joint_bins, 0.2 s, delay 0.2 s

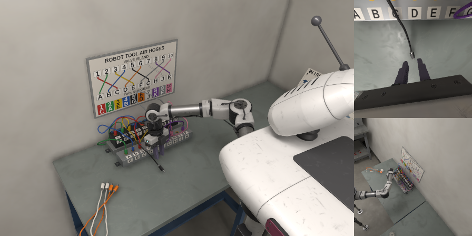R joints 33 101 -100 94 -73 88 39, 730 111 87, -17 -7 -98, 34 -94 1, 24. Torso joints 620. Base. Camera -142 542 1025, 69 -41 -60, -47 -88 6

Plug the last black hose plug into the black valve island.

128 128 128 129 128 128 128 56 128 128 128 128
